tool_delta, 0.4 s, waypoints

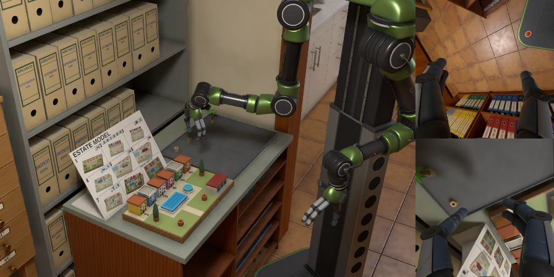R -55 1169 1970, 2 100 -2, 60 -3 -80, 62, tips 0 -40 146, 12 39 146, -12 38 146. L 402 1172 1372, -38 90 -22, 79 43 44, 126, tips 0 75 145, 12 -74 147, -12 -74 147. Base. Camera 2095, 0 52 85, 100 0 0

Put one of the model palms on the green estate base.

R572353511503500545501t500500500i500500500m500500500 L501500500 B500500500
